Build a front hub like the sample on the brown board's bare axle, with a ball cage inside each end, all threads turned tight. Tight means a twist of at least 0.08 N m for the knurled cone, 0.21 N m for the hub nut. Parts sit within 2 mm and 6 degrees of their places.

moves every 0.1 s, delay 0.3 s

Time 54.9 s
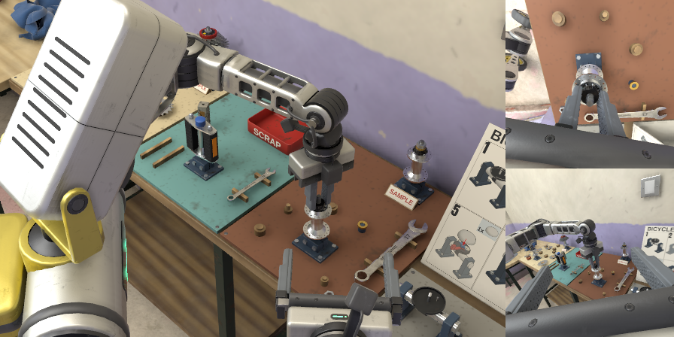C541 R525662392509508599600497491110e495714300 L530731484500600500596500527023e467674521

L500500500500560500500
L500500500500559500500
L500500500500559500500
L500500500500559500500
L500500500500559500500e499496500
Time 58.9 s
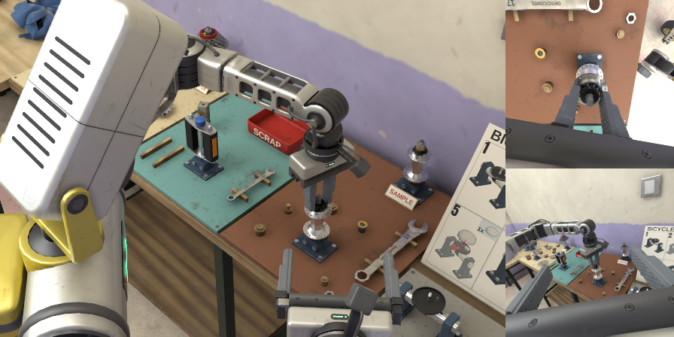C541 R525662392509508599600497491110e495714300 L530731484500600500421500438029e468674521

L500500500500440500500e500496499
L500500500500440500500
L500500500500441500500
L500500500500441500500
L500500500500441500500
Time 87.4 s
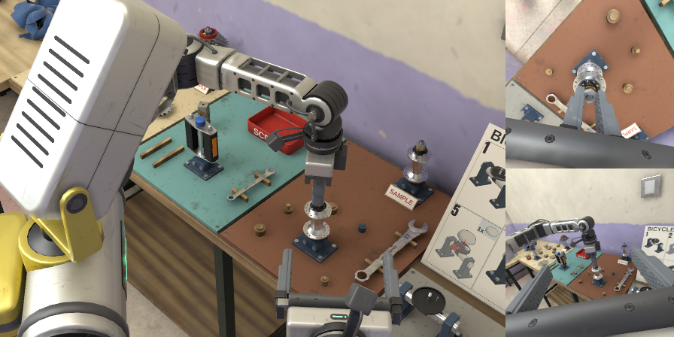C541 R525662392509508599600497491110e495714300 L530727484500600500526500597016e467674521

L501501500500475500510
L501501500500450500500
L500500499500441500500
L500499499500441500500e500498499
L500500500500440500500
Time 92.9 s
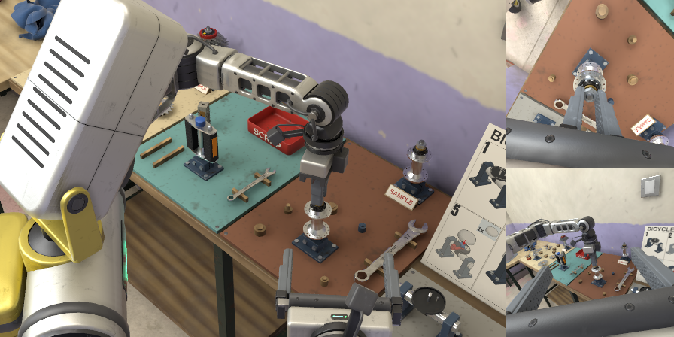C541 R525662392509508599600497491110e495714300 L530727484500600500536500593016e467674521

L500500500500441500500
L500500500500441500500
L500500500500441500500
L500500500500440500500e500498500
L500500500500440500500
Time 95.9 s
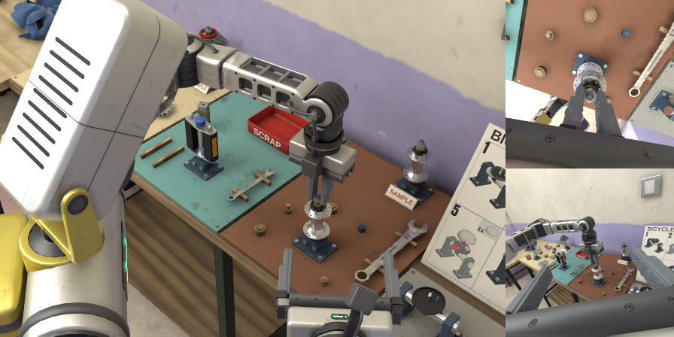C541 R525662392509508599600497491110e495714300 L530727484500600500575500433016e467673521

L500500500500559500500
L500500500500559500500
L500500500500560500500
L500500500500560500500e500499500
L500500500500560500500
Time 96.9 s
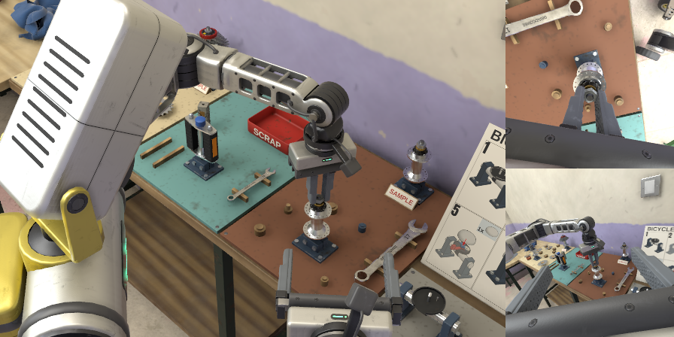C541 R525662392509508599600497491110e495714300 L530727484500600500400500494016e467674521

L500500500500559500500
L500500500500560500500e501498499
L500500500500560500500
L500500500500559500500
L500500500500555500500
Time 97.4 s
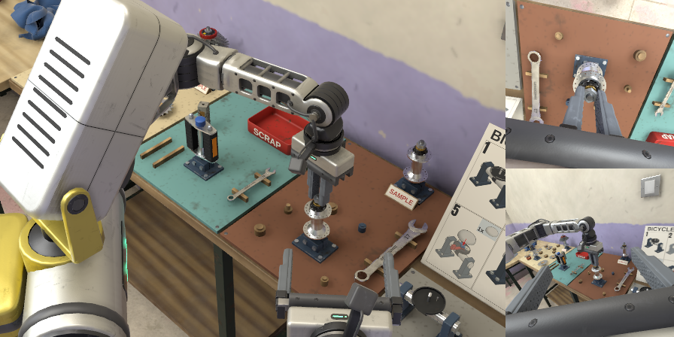C541 R525662392509508599600497491110e495714300 L530727484500600500442500582016e467674521

L500500500500535500500
hold
L500500500500502500500
hold
hold
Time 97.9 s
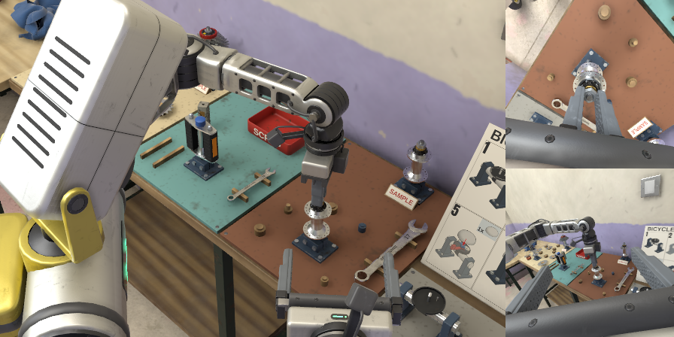C541 R525662392509508599600497491110e495714300 L530728484500600500535500594016e467674521

L500500500500475500510
L500500500500450500500e499498500
L500500500500441500500
L500499500500441500500
L500500500500440500500
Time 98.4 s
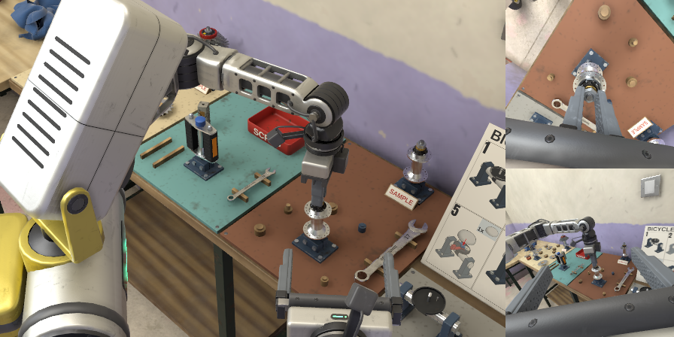C541 R525662392509508599600497491110e495714300 L530728484500600500522500598026e467674521

L500500500500440500500e499496500
L500500500500441500500
L500499500500441499500
L500500500500440500500
L500500500500440500500
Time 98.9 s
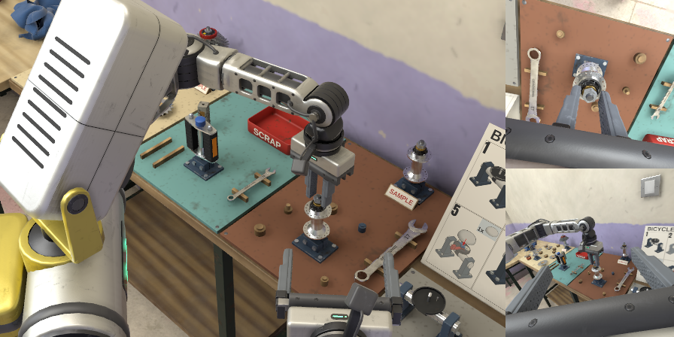C541 R525662392509508599600497491110e495714300 L530727484500600500415500553026e468673521

L500500500500441500500
L500500500500441500500
L500500500500440500500e499496500
L500500500500440500500
L500500500500441500500
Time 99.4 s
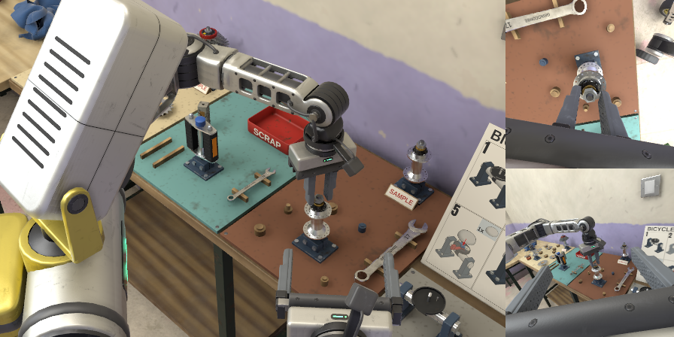C541 R525662392509508599600497491110e495714300 L530727484500600500410500457026e468673520

L500501500500441500500
L500500500500440500500
L500500500500440500500
L500500500500441500500
L500500500500441500500e501497499
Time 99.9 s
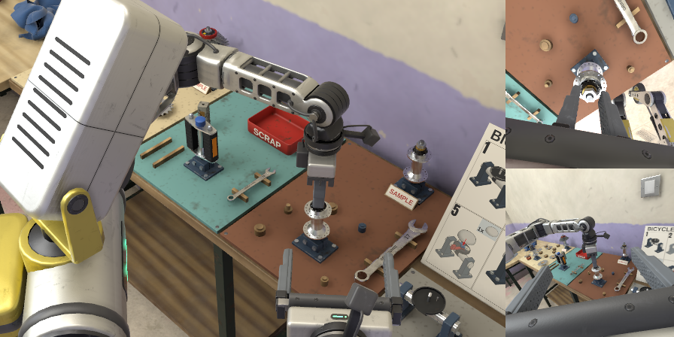C541 R525662392509508599600497491110e495714300 L530727484500600500500500400026e468673520

L500500500500440500500
L500500500500440500500
L500500500500441500500
L500500500500449500487
L500500500500490500500
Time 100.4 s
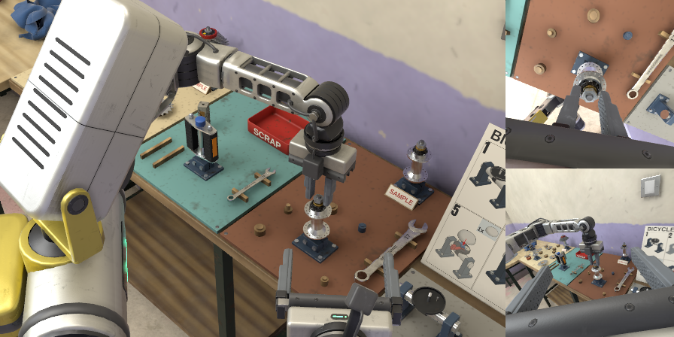C541 R525662392509508599600497491110e495714300 L530727484500600500590500457026e467673521

L500500500500535500500e500498500
L500500500500556500500
L500500500500559500500
L500500500500560500496
L500500500500560500500
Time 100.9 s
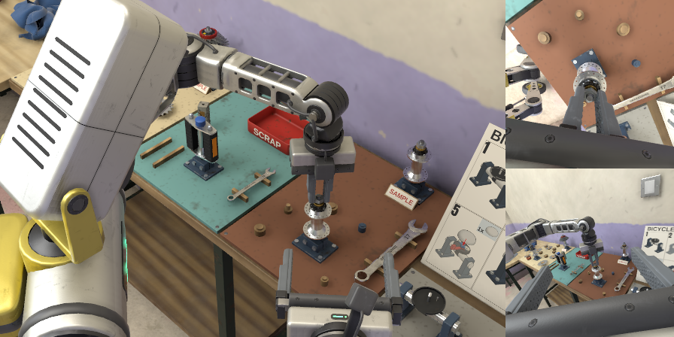C541 R525662392509508599600497491110e495714300 L530727484500600500599500484017e467673521

L500500500500559500500e501498499
L500500500500559500500
L500500500500560500500
L500500500500560500500
L500500500500559500500
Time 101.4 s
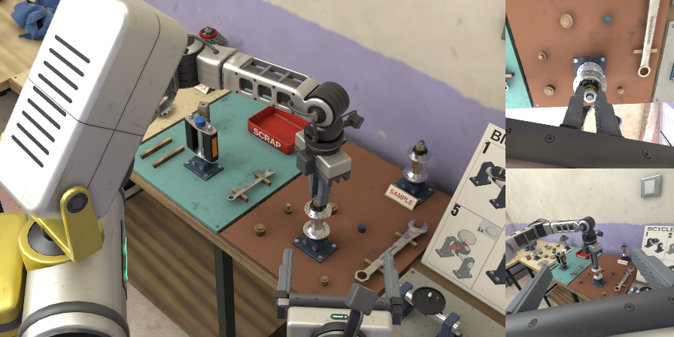C541 R525662392509508599600497491110e495714300 L530728484500600500539500408016e468673520

L500500500500559500500e499498500
Re502502502 L500500500500560500500
L500500500500560500500
L500500500500560500500
L500500500500559500500e499497500
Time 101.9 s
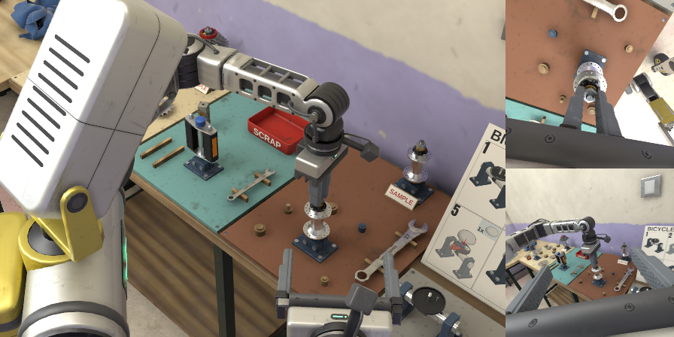C541 R525662392509508599600497491110e495714300 L530728484500600500434500425016e468673520

L500500500500559500500
L500500500500560500500
L500500500500560500500
L500500500500559500500
L500500500500559500500
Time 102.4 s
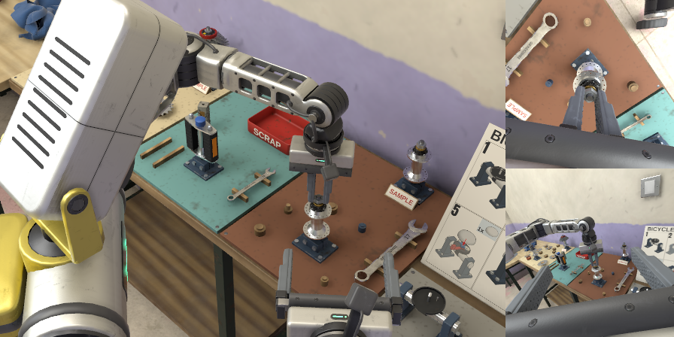C541 R525662392509508599600497491110e495715300 L530728484500600501404500528016e467673521

L500500500500560500500e499497500
L500500500500560500500
L500500500500555500500
L500500500500534500500
L500500500501512500500
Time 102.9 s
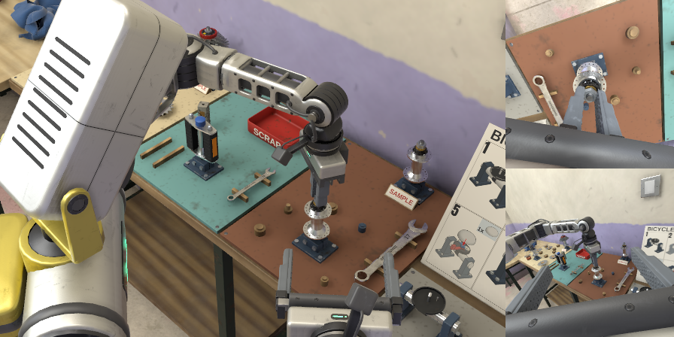C541 R525662392509508599600497491110e495715300 L530728484501600500484500599016e467673521

hold
hold
L500500500500475500510
L500500500500450500500
L500500500500442500500
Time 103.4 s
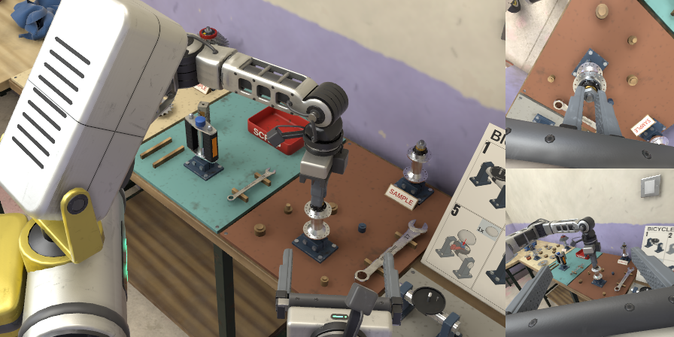C541 R525662392509508599600497491110e495715300 L530728484501600500536500593016e467673521

L500500500500441500500e501498499
L500500500500440500500
L500500500500440500500
L500500500500441500500
L500500500500441500500
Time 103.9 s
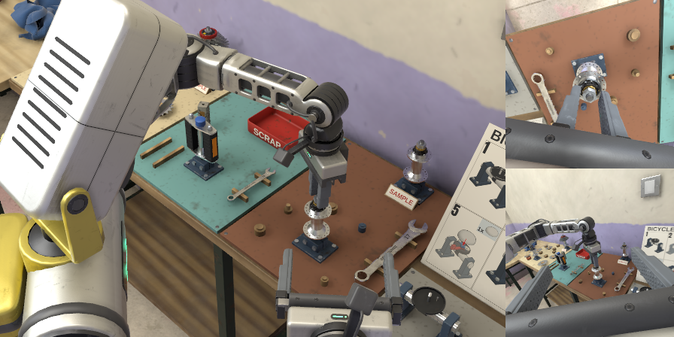C541 R525662392509508599600497491110e495715300 L530728484500600500457500590026e467674521

L500500500500440499500e499496500
L500500500500440499500
L500499500500441500500
L499500500500441500500
L500500500500440500500
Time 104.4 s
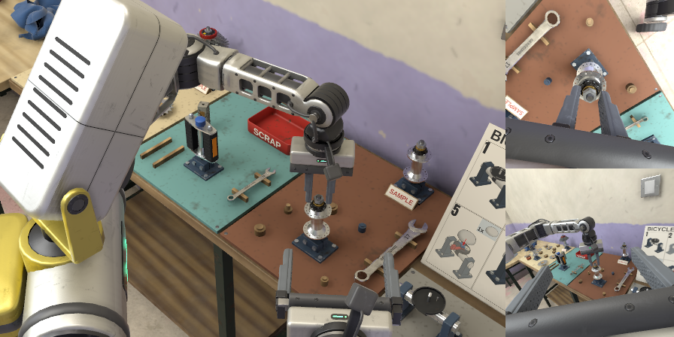C541 R525662392509508599600497491110e495715300 L530728484500600501401500489026e467673521

L500500500500440500500
L500500500500441500500e500499500
L500500500500441500500
L500500500500440499500
L500501500500440500500
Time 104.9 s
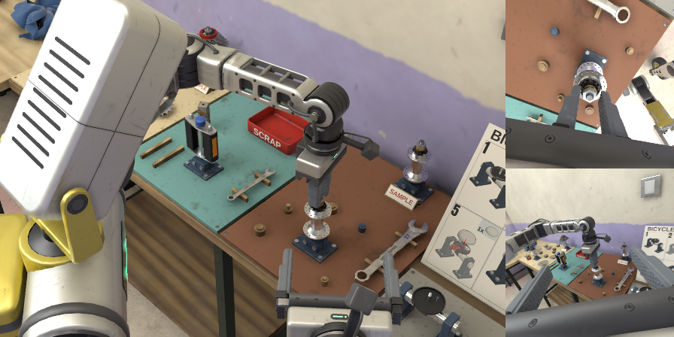C541 R525662392509508599600497491110e495715300 L530728484500600500457500410026e468674520

L500500500500441500500e499498500
L500500500500441500500
L500500500500440500500
L500500500500440500500
L500500500500441500500e499497500
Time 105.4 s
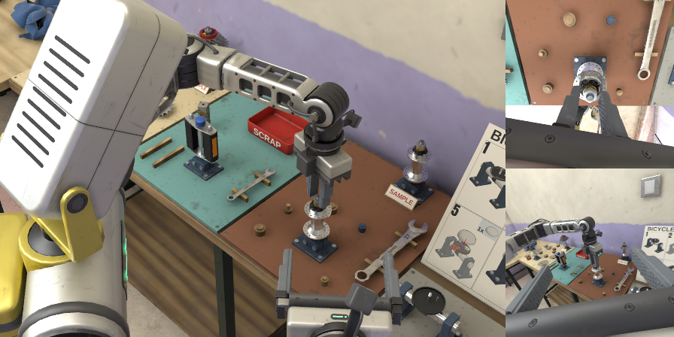C541 R525662392509508599600497491110e495715300 L530728484500600500562500422026e468673521

L500500500500449500487
L500499500500490500500
L500500500500535500500
L500500500500556500500
L500500500500559500496
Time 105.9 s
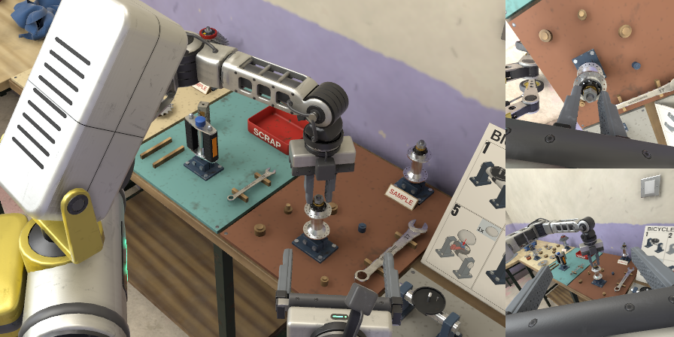C541 R525662392509508599600497491110e495715300 L530728484500600500598500518017e467673521

L500500500500560500500e500499500
L500500500500560500500
L500500500500559500500
L500500500500559500500
L500500500500560500500
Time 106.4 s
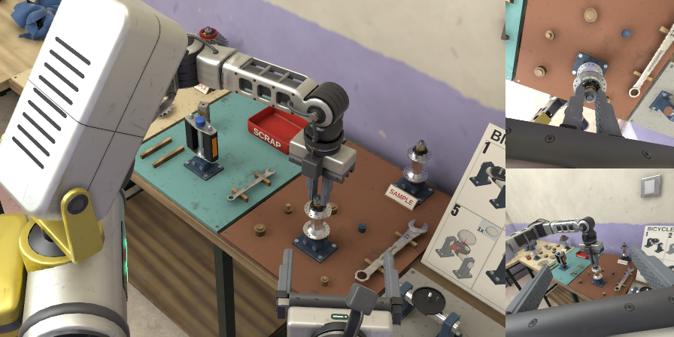C541 R525662392509508599600497491110e495715300 L530728484500600500575500433016e467673521

L500500500500560500500e500497499
L500500500500559500500
L500500500500559500500
L500500500500560500500
L500500500500560500500
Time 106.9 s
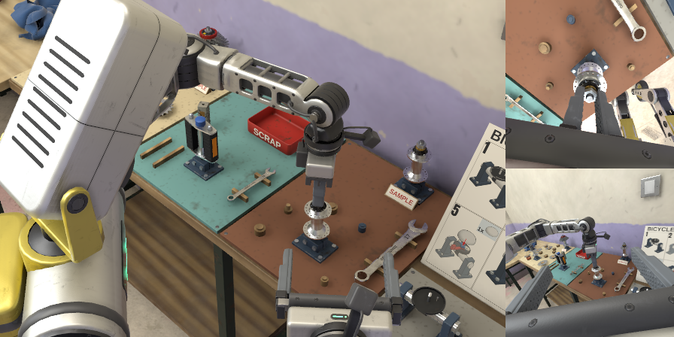C541 R525662392509508599600497491110e495715300 L530728484500600500472500404016e468673520

L500500500500559500500
L500500500500559500500e498497501
L500500500500560500500
L500500500500560500500
L500500500500559500500
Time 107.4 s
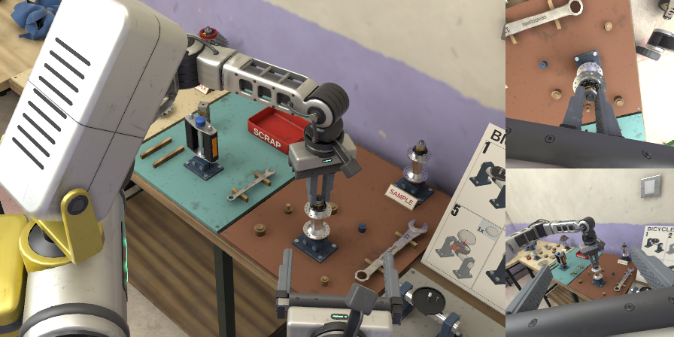C541 R525662392509508599600497491110e496715300 L530728484500600500401500483016e468674520

L500500500500559500500
L500500500500560500500
L500500500500560500500e499497499
L500500500500559500500
L500500500500555500500
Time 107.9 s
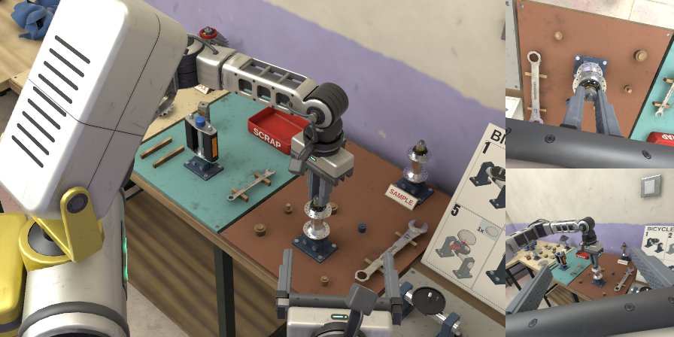C541 R525662392509508599600497491110e495714300 L530728484500600500442500582016e467674521

L500500500500535500500
hold
L500500500500502500500
hold
hold
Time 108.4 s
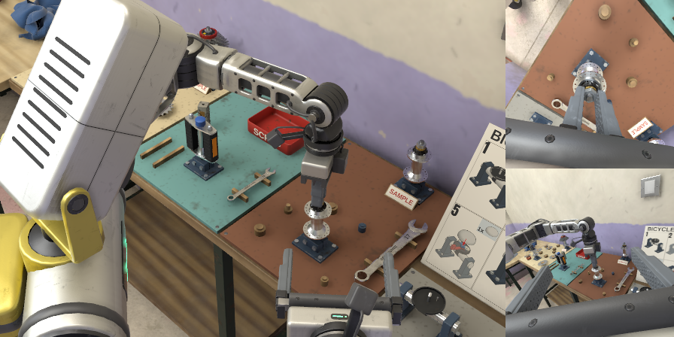C541 R525662392509508599600497491110e495715300 L530728484500600500536500593016e467674521

L500500500500475500510
L500500500500450500500
L500500500500441500500
L500500500500441500500e501498499
L500500500500441500500
